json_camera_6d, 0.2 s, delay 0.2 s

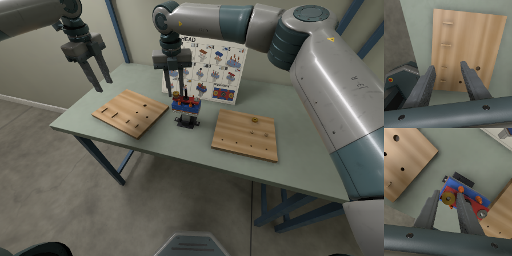R -67 -145 635, 0 65 76, 99 -8 7, 35. L -351 -174 615, 0 65 76, 27 -73 63, 52. Base. Head 2 49. Camera 1399, 0 -65 -76
{"right": {"position": [-0.067, -0.145, 0.635], "rotation": [-0.110, -0.751, 0.650, 0.994, -0.084, 0.071], "gripper": 0.035}, "left": {"position": [-0.351, -0.174, 0.615], "rotation": [-0.962, -0.205, 0.180, 0.273, -0.728, 0.629], "gripper": 0.052}, "base": [0.000, 0.000, 0.000], "head": [0.033, 0.855]}

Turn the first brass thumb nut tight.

{"right": {"position": [-0.067, -0.144, 0.635], "rotation": [-0.608, -0.600, 0.520, 0.794, -0.462, 0.394], "gripper": 0.035}, "left": {"position": [-0.351, -0.174, 0.615], "rotation": [-0.962, -0.206, 0.179, 0.273, -0.728, 0.629], "gripper": 0.052}, "base": [0.000, 0.000, 0.000], "head": [0.033, 0.855]}
